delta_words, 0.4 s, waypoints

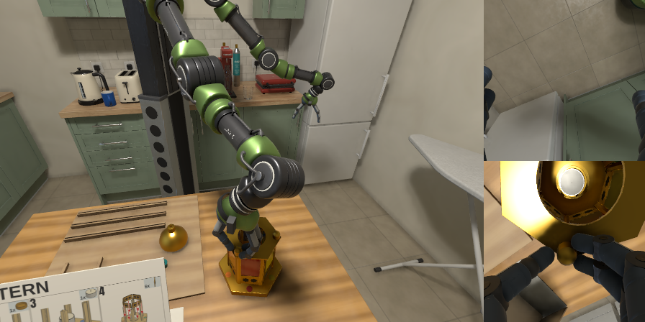R -6 462 340, 0 100 0, 95 0 -31, 16, tips 0 -18 145, 12 15 145, -12 15 145. L 395 530 1305, 0 100 0, -95 0 31, 126, tips 0 75 145, 12 -74 147, -12 -74 147. Base. Camera 1484, 1 54 84, 100 -1 0

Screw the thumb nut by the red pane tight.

R down 1 near 1 ccw 27 open 1t500499500i500501500m500501500 L right 0 B500500500
